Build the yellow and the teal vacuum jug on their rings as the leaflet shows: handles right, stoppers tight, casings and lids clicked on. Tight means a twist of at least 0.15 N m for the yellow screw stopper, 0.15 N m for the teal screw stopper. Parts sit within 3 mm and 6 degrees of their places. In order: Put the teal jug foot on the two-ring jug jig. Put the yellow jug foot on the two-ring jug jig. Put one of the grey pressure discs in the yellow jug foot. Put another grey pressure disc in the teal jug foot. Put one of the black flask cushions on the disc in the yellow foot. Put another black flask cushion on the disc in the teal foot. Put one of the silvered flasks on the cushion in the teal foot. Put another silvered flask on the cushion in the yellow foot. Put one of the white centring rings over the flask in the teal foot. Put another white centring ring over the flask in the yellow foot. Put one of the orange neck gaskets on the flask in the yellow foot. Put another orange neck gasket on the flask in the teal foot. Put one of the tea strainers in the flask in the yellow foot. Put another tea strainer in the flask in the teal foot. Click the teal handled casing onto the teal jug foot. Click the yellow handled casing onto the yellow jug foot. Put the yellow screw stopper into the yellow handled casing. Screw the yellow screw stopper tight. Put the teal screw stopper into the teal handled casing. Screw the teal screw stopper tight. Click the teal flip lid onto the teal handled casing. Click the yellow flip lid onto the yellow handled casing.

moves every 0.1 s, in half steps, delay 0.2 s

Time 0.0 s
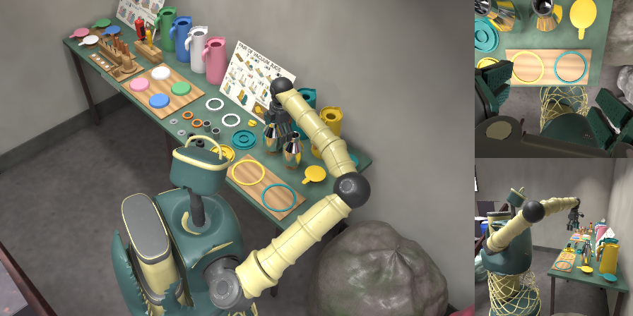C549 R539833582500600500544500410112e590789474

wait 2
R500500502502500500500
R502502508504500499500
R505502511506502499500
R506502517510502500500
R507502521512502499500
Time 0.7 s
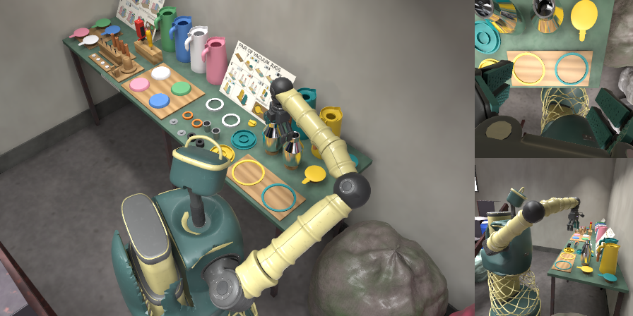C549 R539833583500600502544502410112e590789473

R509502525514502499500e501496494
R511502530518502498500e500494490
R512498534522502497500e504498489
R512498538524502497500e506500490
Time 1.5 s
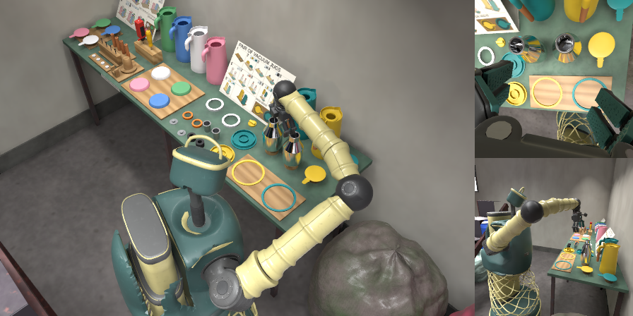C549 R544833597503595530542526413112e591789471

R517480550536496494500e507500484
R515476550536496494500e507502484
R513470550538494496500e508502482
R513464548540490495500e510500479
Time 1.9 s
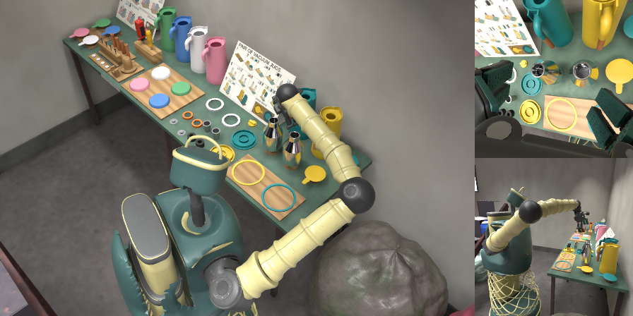C549 R548830608505585552545545423112e592789468

R510460545542488495500e510502479
R505456542542486495500e510502479
R498452537541484493500e510502479
R492448530541482493500e510502479
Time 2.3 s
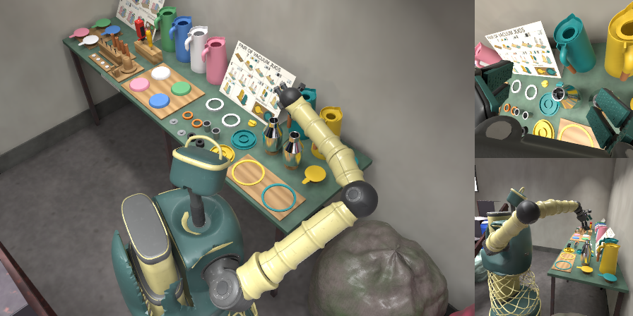C549 R550822618503566575551563442112e594790465

R487448523541478493500e509502477
R481448514541476493500e509504477
R475448506539474491500e510504479
R467450499539470491500e512504479
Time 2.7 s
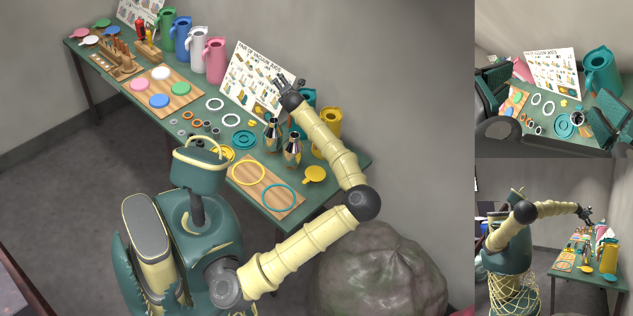C549 R548811624493541591561574472112e595790461

R461454488537466492500e512506479
R458460478534464488500e510506479
R459464472532464487500e507502478
R464472467529464483500e504496479
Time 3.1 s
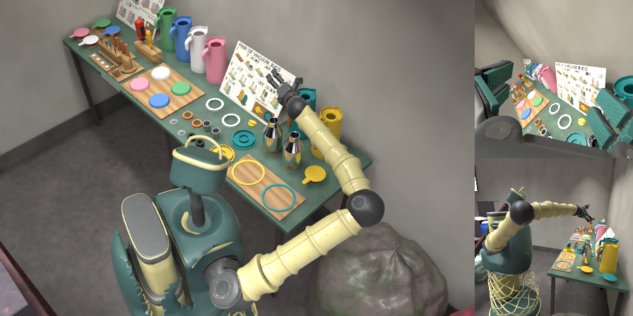C549 R540800623473516595568572508112e597790456

R476480466527466476500e495486479
R491492469522466469500e486474481
R506502470515470464500e480468482
R514516470508474461500e477464480
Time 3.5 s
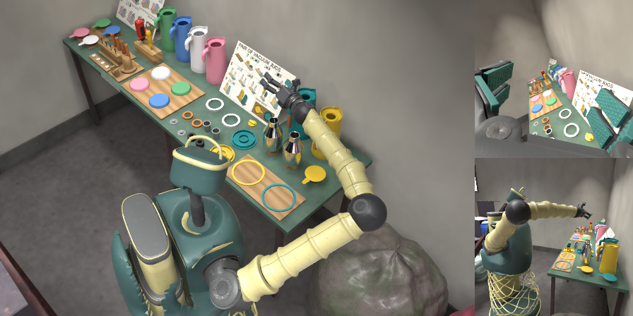C549 R534795616451502587573556540112e598789452

R521526467502476461500e476464483
R529534463495476460500e476464483
R536542459491478459500e474466483
R544548456487480458500e474466483
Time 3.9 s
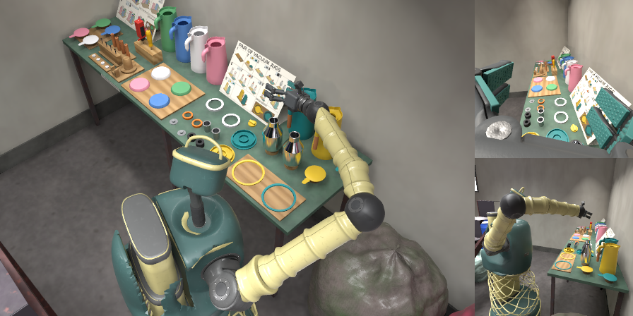C549 R538799609437515576576532557112e593782447

R553552452481482459500e472466484
R560552448477484460500e472466486
R570552444475488458500e472468486
R577550440473490459500e472470486
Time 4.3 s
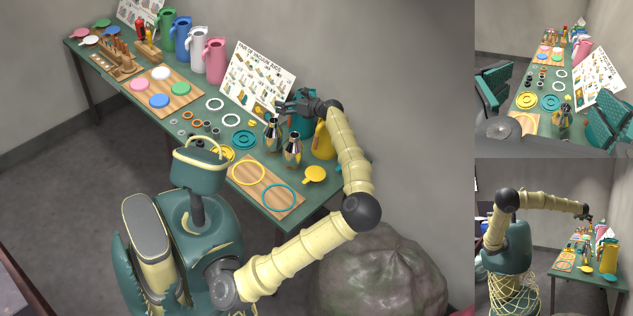C549 R548810598435542563574516566112e589776443

R582542437469494462500e473472488
R586536436470498464500e475472487
R588530434470500466500e475474487
R587522432468502468500e476476491
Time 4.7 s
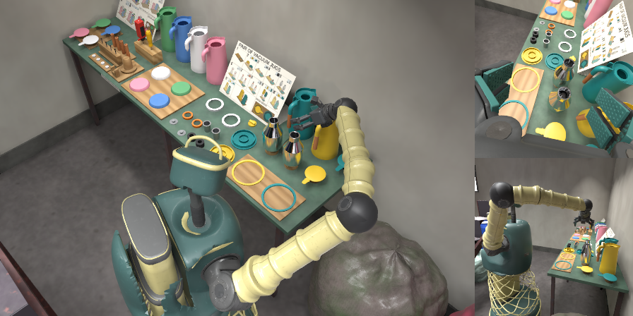C549 R566821585447570548573508568112e584770439

R587516432468504468500e476478491
R584510433471504470500e478478493
R578504434471506471500e480480492
R572498437474508475500e480482494
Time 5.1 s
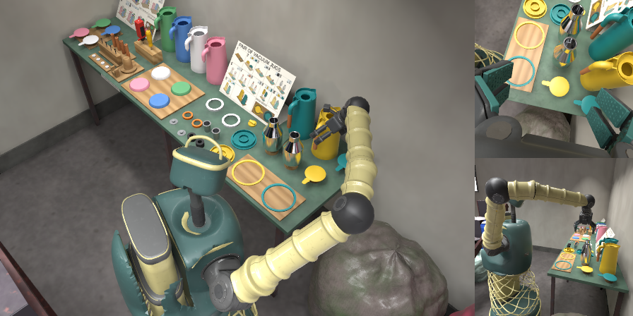C549 R585826570467589531575505566112e580766435

R567494442474508477500e480484494
R560492446477508478500e483486496
R552490450480508482500e485488495
R546488455482508483500e487490495
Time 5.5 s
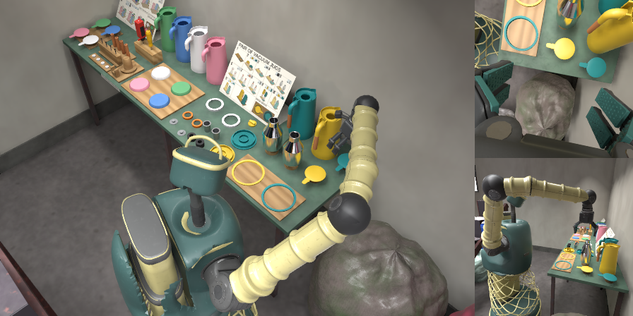C549 R601825556485598515579503561112e577762433

R537488463485506487500e489492496
R529492471487506488500e489492498
R522494477492504490500e491494498
R515494482494502493500e494496499
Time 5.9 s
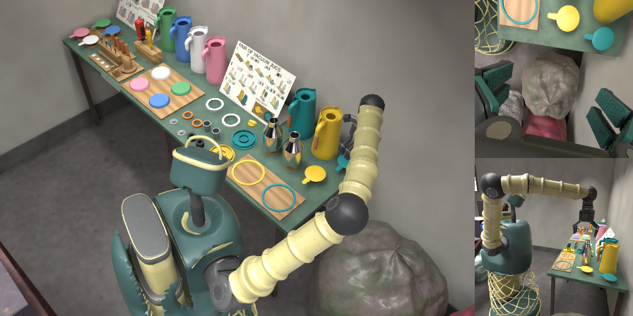C549 R611823547496600504583501556112e574760431

R508494492495502497500e496498501
R502498500e498498502
hold
R498500500500500500500
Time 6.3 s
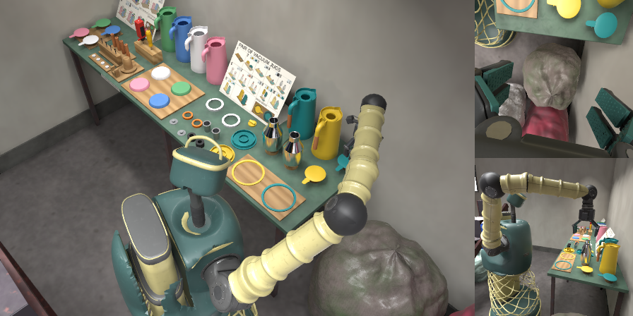C549 R614822544500600500584500554112e573760431

hold
hold
R500494500
R500486500e500486500
R498478500e500476500
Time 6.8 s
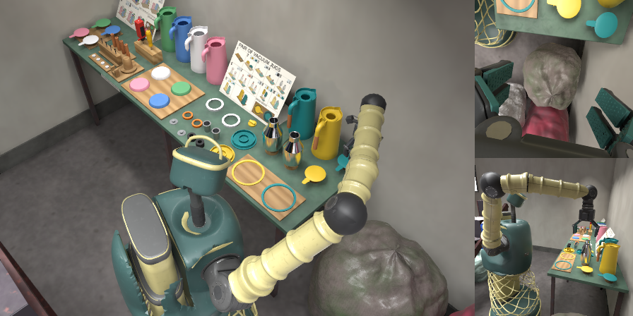C549 R614822544500600500584500554112e573760431

R498470500e500468500
R498464500e500464500
R500454500e498458500
R500448500e498458500
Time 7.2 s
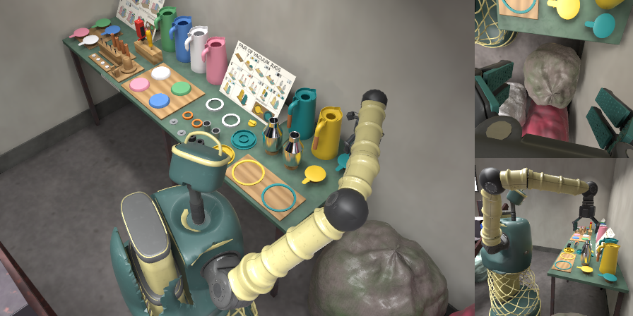C549 R614816544500600500584500554112e573755431

R498454500e498458500
R500458500e500460500
R500458500e500460500
R500462500e500460500
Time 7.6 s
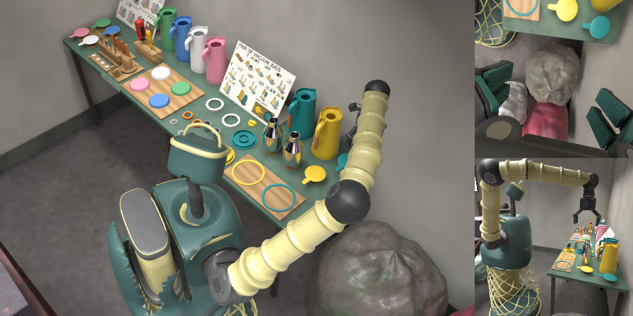C549 R614806544500600500584500554112e573746431

R498462502e500460500
R498458502e500460500
R500460500e500460500
R500462500e500460500
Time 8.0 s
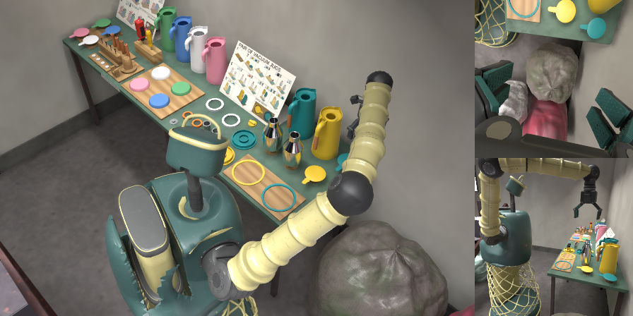C549 R614797544500600500584500554112e573737431

R500460500e500460500
R500460500e500460500
R498462500e500460500
R498458500e500460500
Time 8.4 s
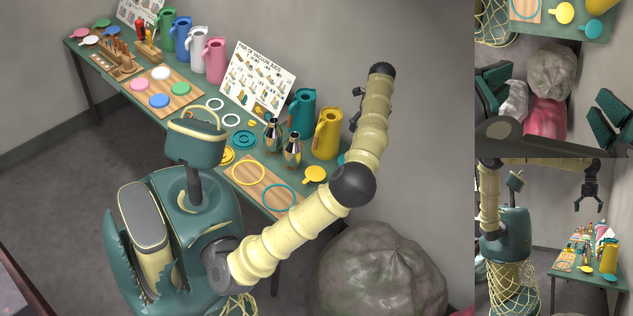C549 R614788544500600500584500554112e573728431

R500458500e500460500
R500460500e500460500
R500462500e502460500
R498458500e500458500
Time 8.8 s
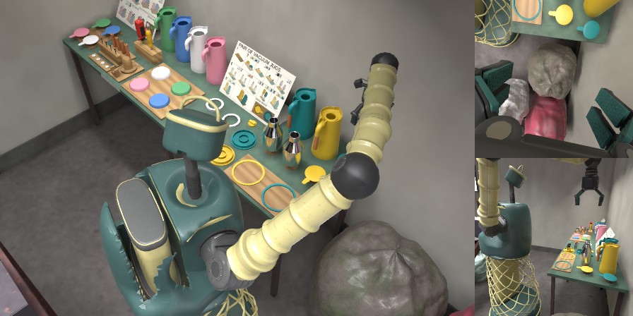C549 R614779544500600500584500554112e573719431

R498458500e500458500
R498458500e500458500
R500458502e500460500
R500460502e500460500
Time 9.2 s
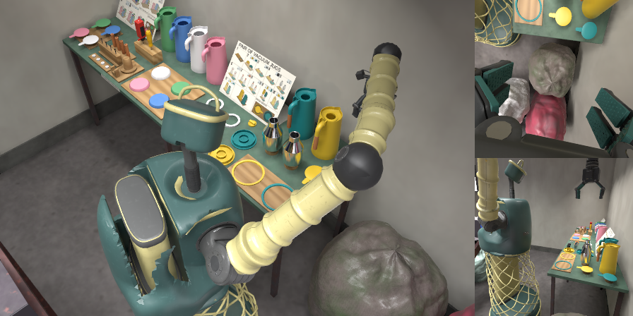C549 R614770543500600500584500554112e573710431

R500458500e500458500
R500458500e500458500
R500460500e500458500
R498470500e502460500
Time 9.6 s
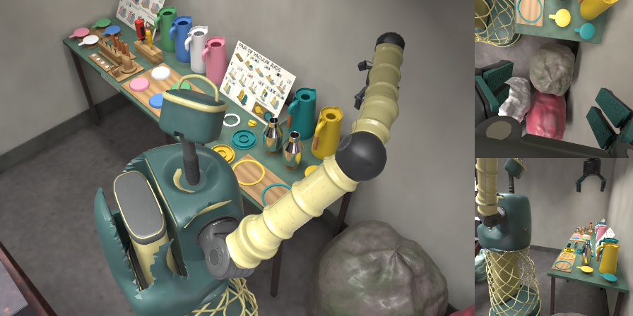C549 R614761544500600500584500554112e573701431

R498478500e503470497
R500488500e502484500
R500496500
hold
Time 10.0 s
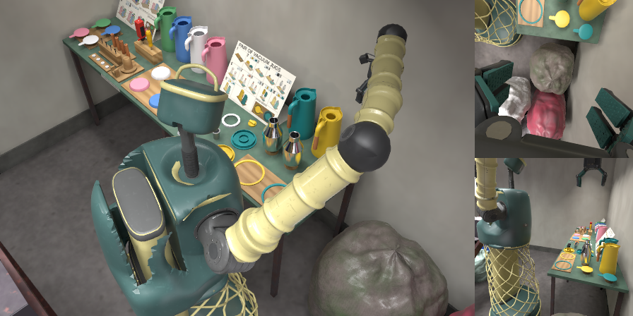C549 R614755544500600500584500554112e573693431

hold
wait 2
B500500499
B500500495
B500500487
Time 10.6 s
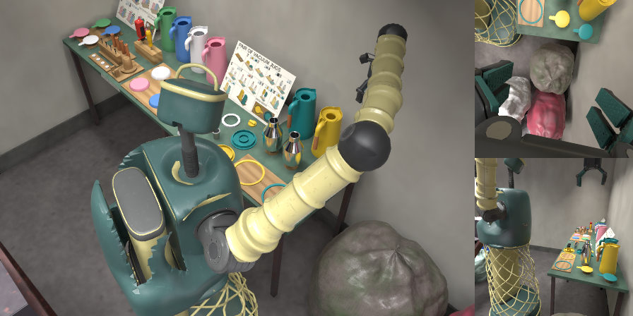C549 R614755544500600500584500554112e573692431

B500500478
R501498496 B500500470
B500500462
B500500455
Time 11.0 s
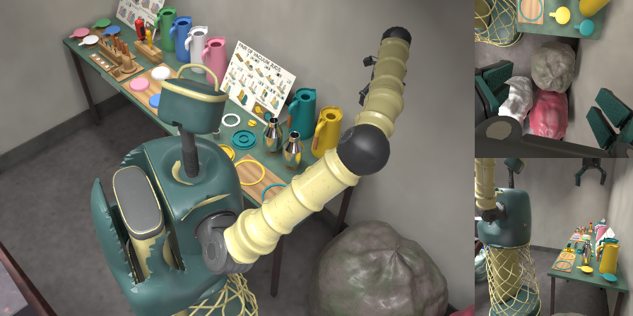C549 R617755538500600500586500551112e572692426

B500500448
R498498498 B500500442
B500500436
R500498498 B500500432
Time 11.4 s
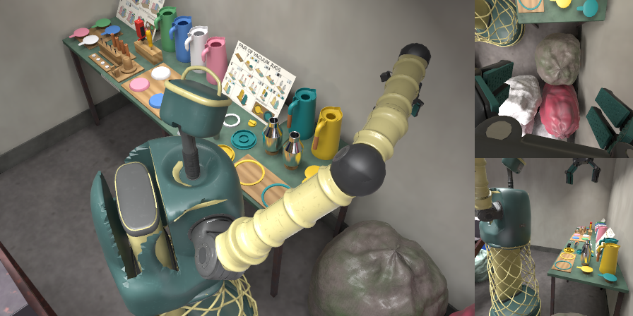C549 R625755515500600500592500539112e565692411

B500500427
B500500424
R498500500 B500500421
B500500421
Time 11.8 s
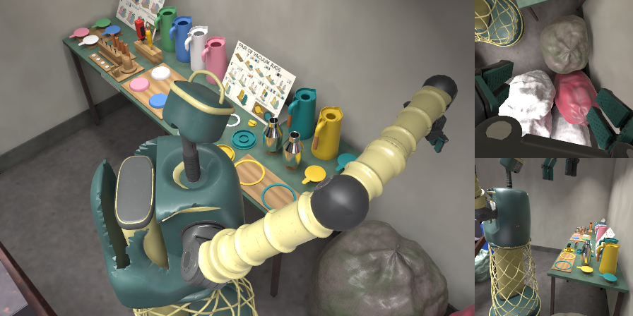C549 R632755478500600500598500519112e551692389

R498498500 B500500420
B500500418
B500500419
B500500421
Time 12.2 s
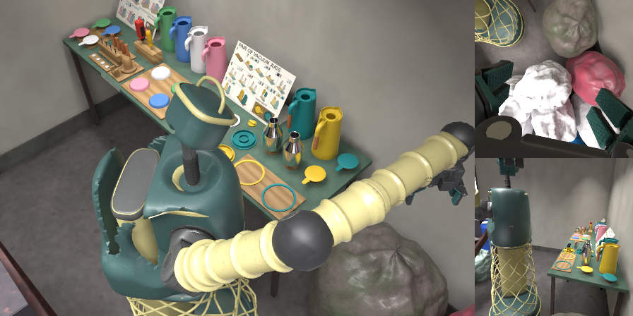C549 R629755434500600500600500494112e529692367

B500500425
B500500428
B500500432
B500500436
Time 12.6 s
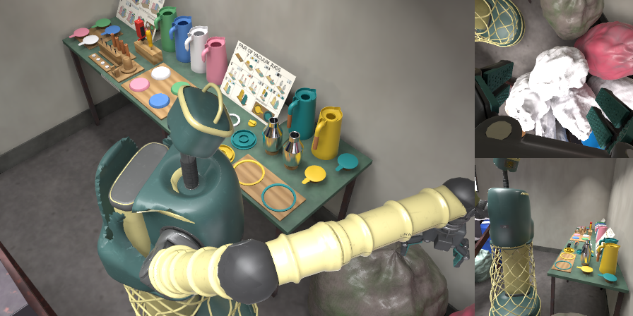C549 R616755393500600500596500470112e503692352

B500500442
B500500449
R503500503 B500500456
B500500464
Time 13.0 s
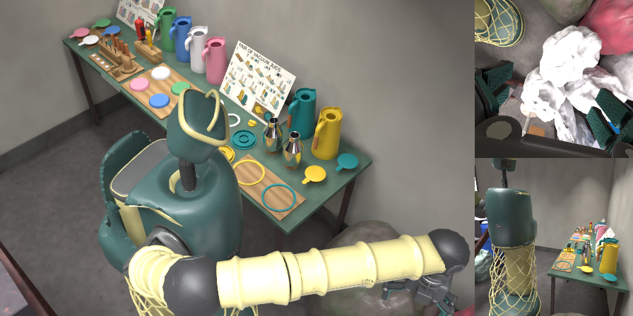C549 R598755362500600500588500452112e479692345

R503500503 B500500471
B500500479
B500500488
R503500503
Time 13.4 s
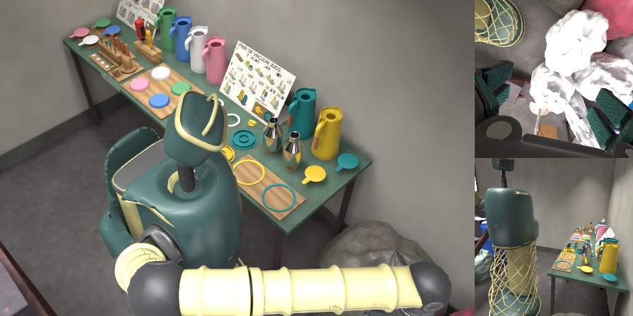C549 R585755347500600500582500442112e465692343

B496500499
B491500500
B485500501
B479500501
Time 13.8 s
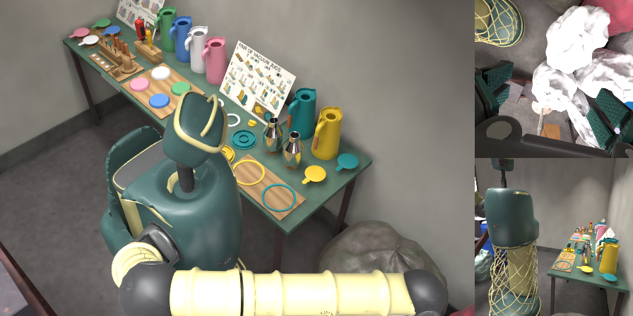C549 R583755344500600500580500440112e462692343

B474500500
B468500500
B462500500
B457500500
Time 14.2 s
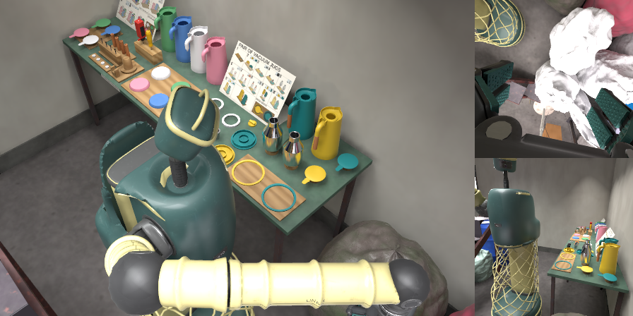C549 R576755350500600500580500441112e456692349

B452500499
B448500499
B444500499
B440500499
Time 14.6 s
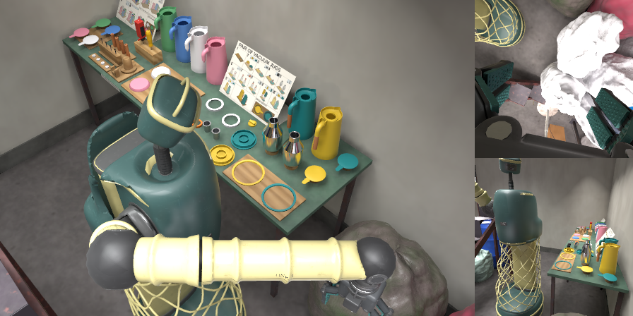C549 R562755363500600500580500440112e442692362

B437500500
B434500500
B432500499
B430500499
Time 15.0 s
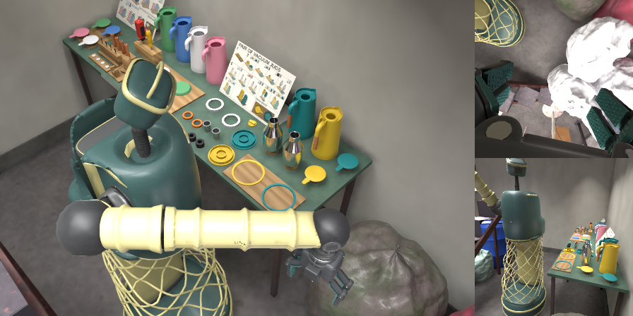C549 R543755381500600500580500440112e423692380

B429500499
B428500499
B428500499
B427500500
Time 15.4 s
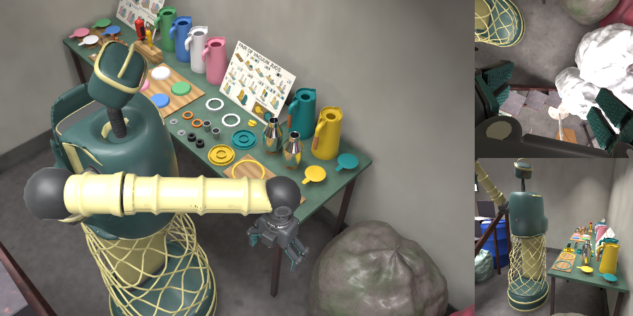C549 R520755402500600500580500440112e400692401

B428500500
B429500499
B432500499
B434500499
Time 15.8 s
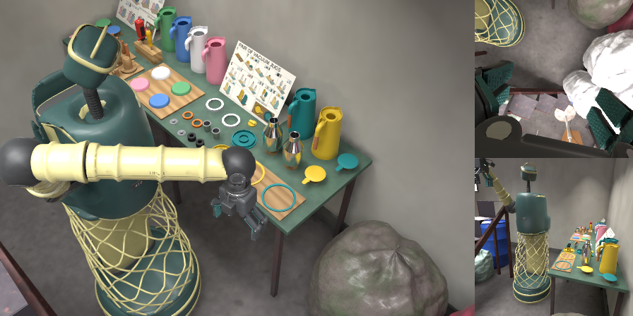C549 R497755424500600500580500440112e377692423

B436500499
B439500499
B442500500
B446500500
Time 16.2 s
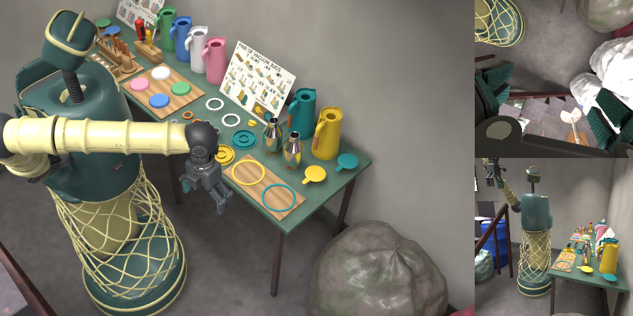C549 R475755444500600500580500440112e355692444

B451500499
B455500499
B460500500
B466500500
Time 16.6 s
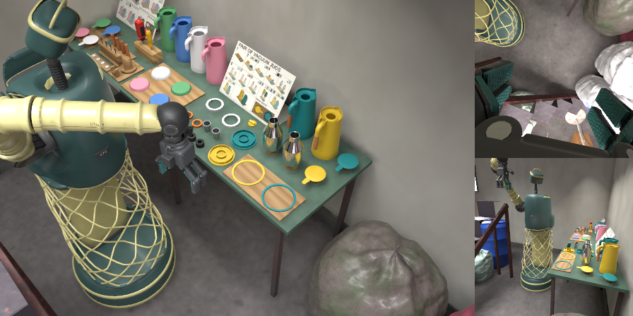C549 R458755461500600500580500440112e338692461

B471500500
B477500500
B482500500
B488500500
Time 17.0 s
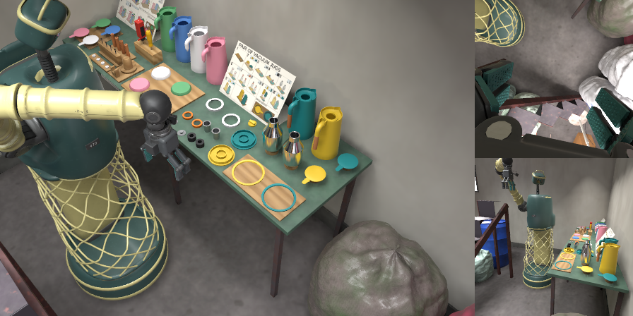C549 R446755472500600500580500440112e327692471

hold
B499500503
B500500511
B500500521
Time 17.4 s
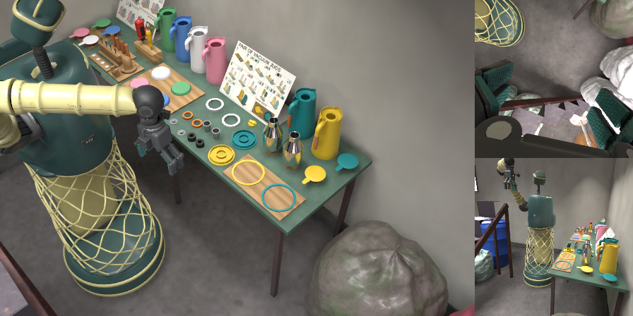C549 R442754476500600500580500440112e323692475

R503498505 B500500530
B501500540
B501500549
R502500502 B500500556
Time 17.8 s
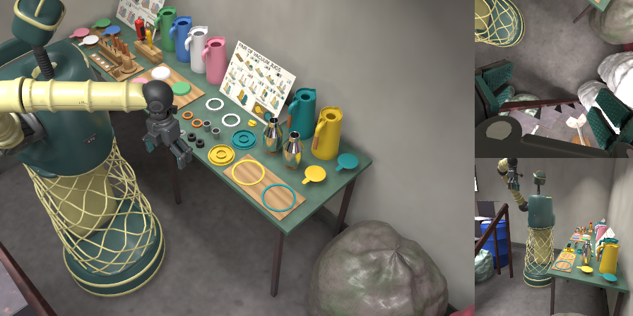C549 R449755483500600500583500444112e330692476

R501498504 B500500562
B500500568
B500500574
R502502502 B500500576
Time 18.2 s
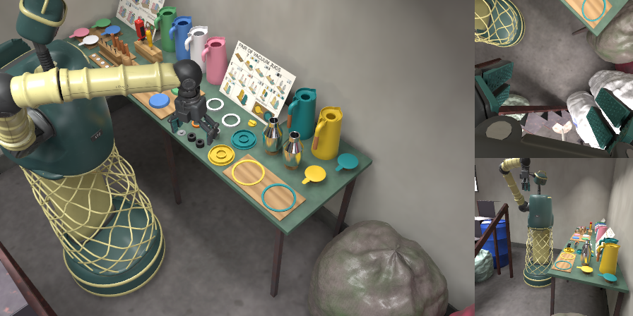C549 R467755507500600500591500459112e350692480

B500500579
B500500579
B500500578
B500500578
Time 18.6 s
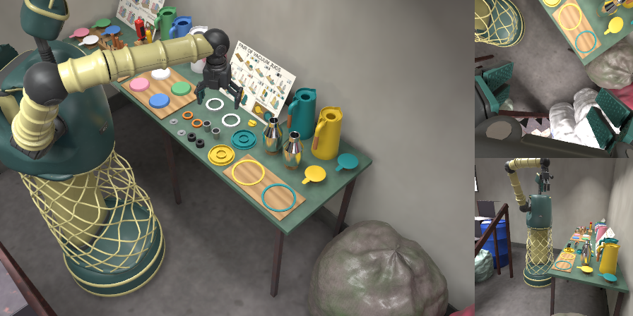C549 R485755545500600500598500481112e377692492

B500500574
B500500570
B500500565
B500500558
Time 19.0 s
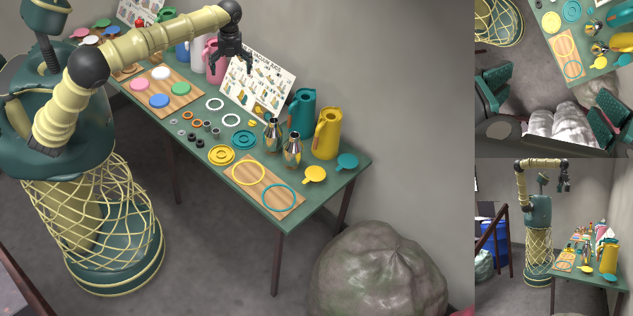C549 R493755587500600500600500505112e401692510

B500500552
B500500544
R500500498 B500500534
B500500524
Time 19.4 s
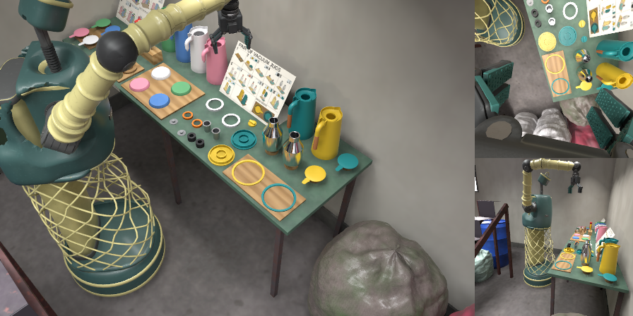C549 R492755620500600500597500523112e416692527

R499498496 B500500515
R499498494
hold
hold
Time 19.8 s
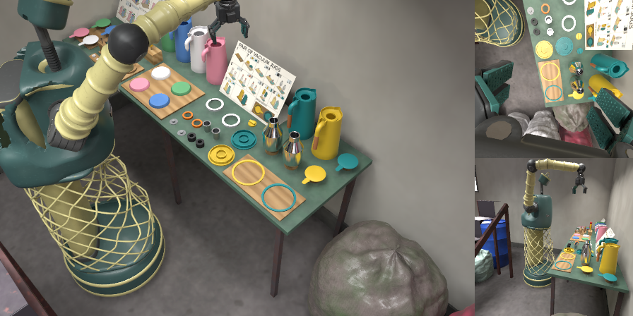C549 R490755633500600500595500531112e421692535

hold
hold
R503528503500500500460
R506558507500500500460
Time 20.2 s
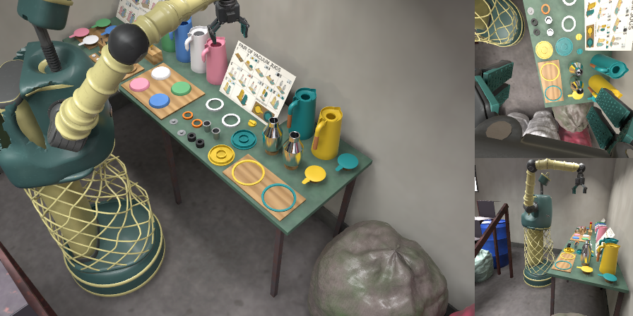C549 R490755633500600500595500531112e421692534

R511584512500500500460
R511600514500500500464
R509608514e535528509
R509606512e537532510
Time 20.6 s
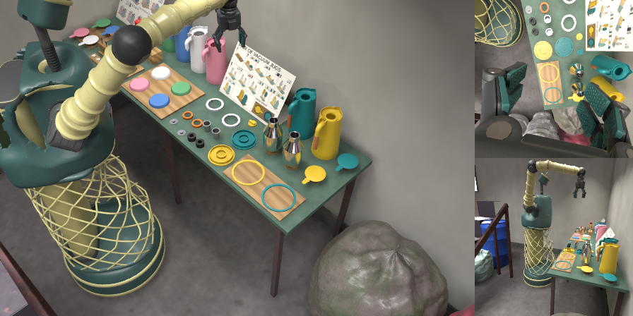C549 R491766634500600500595500531073e424694536

R511608512e536532517
R511606514e535530521
R509606514e536532523
R509606514e537534527
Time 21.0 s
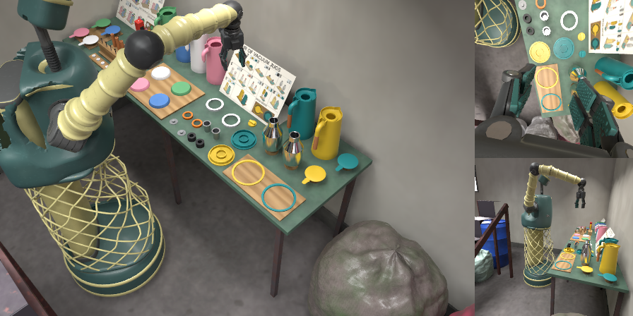C549 R493790637500600500595501531062e432701539

R511606514e537538529
R511606514e537540529
R511606514e535542531
R509606512e536544533
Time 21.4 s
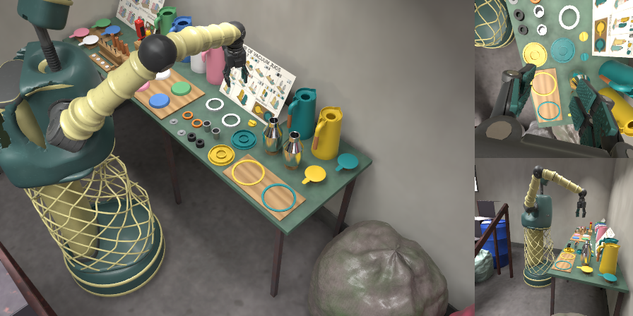C549 R495814640499600500595501531062e440708545

R509606512e536546533
R509606512e534550535
R511604514e533552538
R511606514e533556540
